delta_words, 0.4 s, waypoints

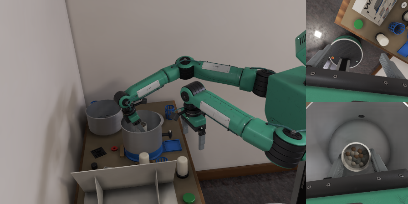R -128 984 1407, 35 93 13, 35 -1 -94, 55. L 109 791 1039, 0 100 0, -42 0 91, 110. Base. Camera 1150, -3 51 86, 100 6 0

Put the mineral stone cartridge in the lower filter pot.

R down 20 away 1 tipaway 0 close 10 L right 0 tipaway 0 B500500500
